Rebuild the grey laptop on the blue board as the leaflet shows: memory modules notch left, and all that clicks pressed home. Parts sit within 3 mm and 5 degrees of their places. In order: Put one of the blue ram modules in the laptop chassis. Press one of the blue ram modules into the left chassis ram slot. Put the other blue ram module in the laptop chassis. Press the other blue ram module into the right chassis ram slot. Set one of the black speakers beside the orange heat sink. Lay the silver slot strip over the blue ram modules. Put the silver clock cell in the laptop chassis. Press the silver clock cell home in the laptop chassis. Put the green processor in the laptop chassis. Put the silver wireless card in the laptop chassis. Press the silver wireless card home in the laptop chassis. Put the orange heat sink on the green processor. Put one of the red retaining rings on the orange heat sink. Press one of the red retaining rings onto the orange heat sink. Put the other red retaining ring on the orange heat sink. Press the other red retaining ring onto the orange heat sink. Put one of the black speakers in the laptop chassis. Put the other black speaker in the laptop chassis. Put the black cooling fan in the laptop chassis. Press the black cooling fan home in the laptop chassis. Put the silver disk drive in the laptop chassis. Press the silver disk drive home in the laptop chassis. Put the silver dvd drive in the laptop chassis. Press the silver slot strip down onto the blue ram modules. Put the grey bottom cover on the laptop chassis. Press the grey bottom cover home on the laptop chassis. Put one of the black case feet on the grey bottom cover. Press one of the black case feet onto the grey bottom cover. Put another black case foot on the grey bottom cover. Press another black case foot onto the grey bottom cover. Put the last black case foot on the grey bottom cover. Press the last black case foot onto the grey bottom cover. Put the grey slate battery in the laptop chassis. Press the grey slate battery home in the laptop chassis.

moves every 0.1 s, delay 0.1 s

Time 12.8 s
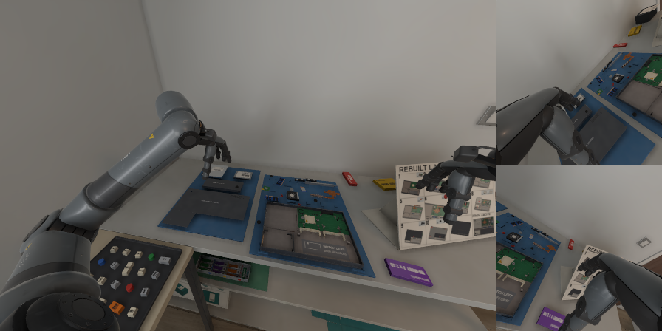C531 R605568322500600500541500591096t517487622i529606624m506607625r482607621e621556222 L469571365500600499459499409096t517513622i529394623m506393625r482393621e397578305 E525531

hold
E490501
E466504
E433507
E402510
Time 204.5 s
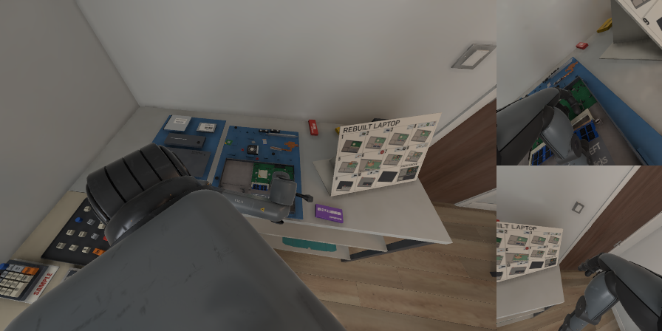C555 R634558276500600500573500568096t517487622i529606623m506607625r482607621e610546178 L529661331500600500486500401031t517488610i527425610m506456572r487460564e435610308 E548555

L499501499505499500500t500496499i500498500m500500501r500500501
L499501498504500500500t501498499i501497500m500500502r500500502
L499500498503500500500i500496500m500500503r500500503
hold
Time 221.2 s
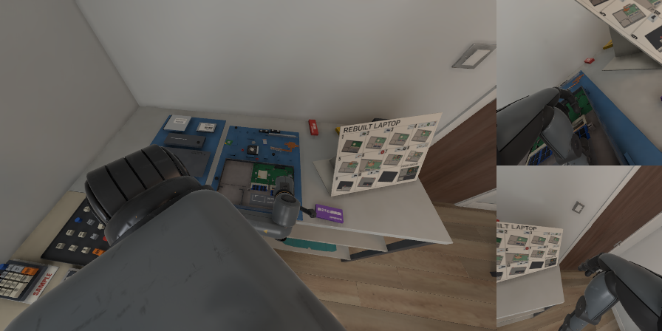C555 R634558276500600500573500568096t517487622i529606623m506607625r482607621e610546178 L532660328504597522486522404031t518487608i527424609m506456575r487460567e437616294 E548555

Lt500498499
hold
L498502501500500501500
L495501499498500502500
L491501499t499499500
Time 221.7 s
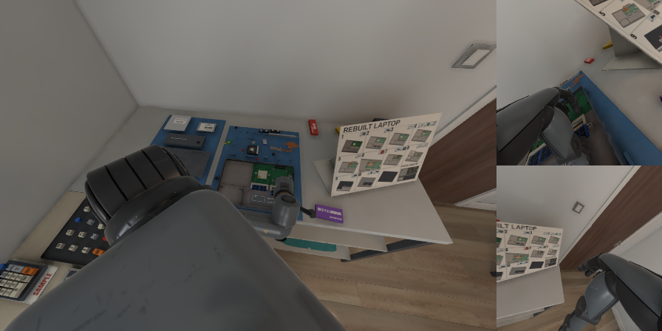C555 R634558276500600500573500568096t517487622i529606623m506607625r482607621e610546178 L532660328503597522486522404029t518485608i527424609m506456575r487460567e437616294 E548555

L488500500
L490500502501500500500
L494501504502500499500
L498502504499500500500
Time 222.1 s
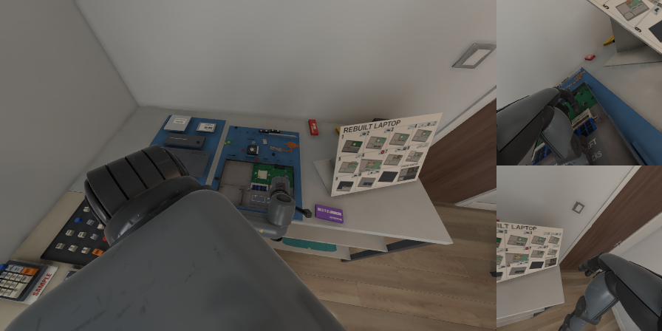C555 R634558276500600500573500568096t517487622i529606623m506607625r482607621e610546178 L528660328502598521486521403028t517484607i527424609m506456575r487460567e433615293 E548555

L499503504494500501500t499500500e500498505
L500504504491500502500
L499504504491500502500i500501499
L499504503492500501500t499498500i500502499m500500499r500500499
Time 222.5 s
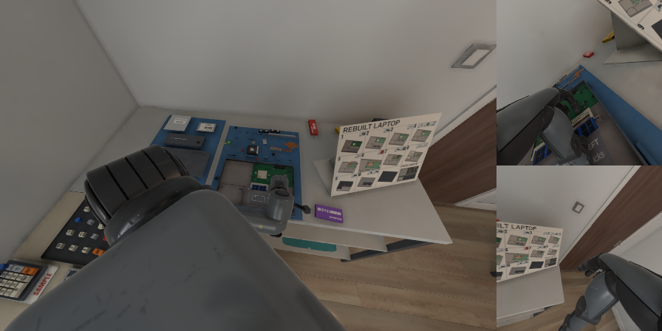C555 R634559276500600500573500568096t517487622i529606623m506607625r482607621e610546178 L527661329501599514486514402028t518484607i527423609m506456575r487460567e433615295 E547555

L499503504494500501500t500494499i500505498m500500497r500500497
L500503504t500488498i499511497
L500502504499500501500t501479495i499517493m500500497r500500497
L499502504t501476494i499519493m500500497r500500497
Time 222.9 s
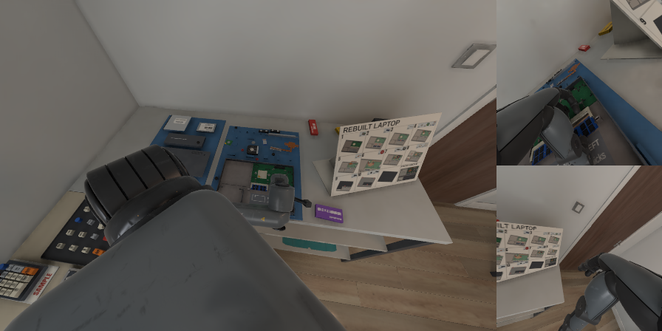C555 R634559276500600500573500568096t517487622i529606623m506607625r482607621e610546178 L527661329500600505486505401027t518484607i526426608m506456573r487460565e434615295 E548555

Lt502479494m500500497r500500497
Lt499502501i500498502m500500504r500500503
L499502501500501500500i500497502
hold
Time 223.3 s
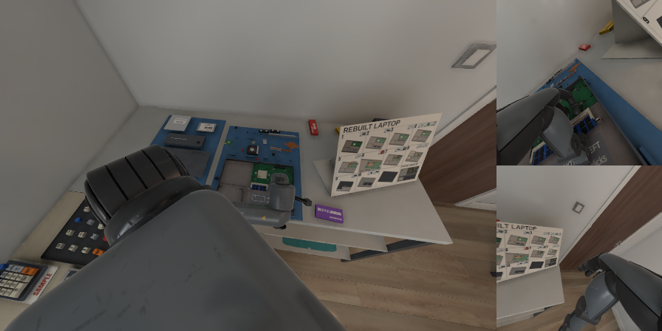C555 R634559276500600500573500568096t517487622i529606623m506607625r482607621e610546178 L527661329500600504487504401021t518479608i526429608m506456571r487460562e434615295 E548555

Lt499502500i500497501
Li500500499
L498502501i500501499
L497502501500501500500t499502501
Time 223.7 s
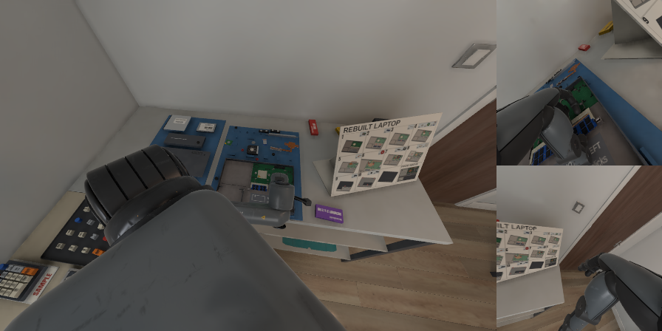C555 R634559276500600500573500568096t517487622i529606623m506607625r482607621e610546178 L527661330500600504486504401024t518481607i526426609m506456575r487460566e434615295 E548555

L497502502t500498500i500502499m500500499
L498502503t500491498i499509497m500500497r500500498
Lt501483496i499515494r500500497
L499501504500500500500t502474492i499521490m500500497
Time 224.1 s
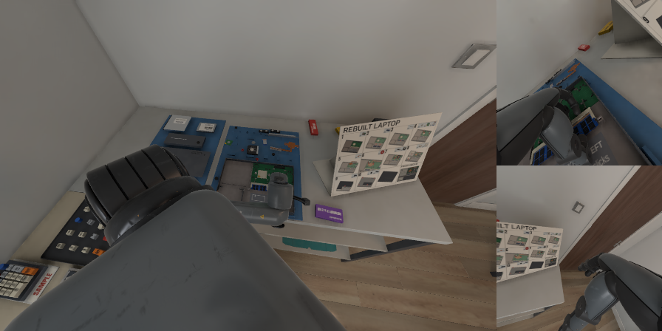C555 R634558276500600500573500568096t517487622i529606623m506607625r482607621e610546178 L527661330500600504485504401022t518481607i526430608m506456573r487460565e433614296 E548555

L499501505499500500500t502477493i499518492m500500497r500500497
L499501505498501500500t502472490i498521489m500500497r500500497
Lt503471489i498521488m500500497
L499501504499500501500t503469487i498523487m500500497r500500497
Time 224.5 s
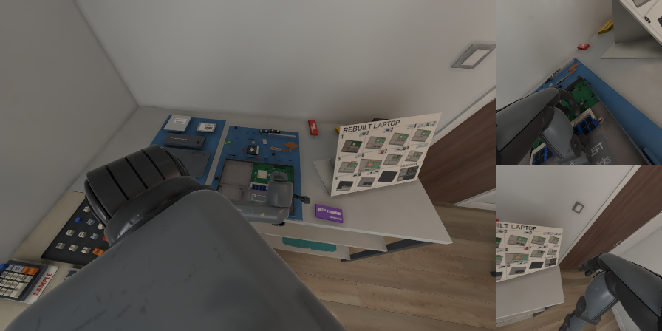C555 R634559276500600500573500568096t517487622i529606623m506607625r482607621e610546178 L527661331500600502485502401021t517481608i526431608m506456570r487460562e433614296 E548555

Lt504469487m500500497
L499502502500501500500t504472488i498523487m500500497r500499497
Lm500500497
Lm500500497r500499498
